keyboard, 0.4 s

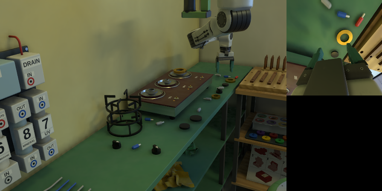R 492 575 1835, 0 100 0, 100 0 3, 79. Base. Camera 658, -2 37 93, 100 6 0

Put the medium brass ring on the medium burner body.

> d38 f29 w7 e3
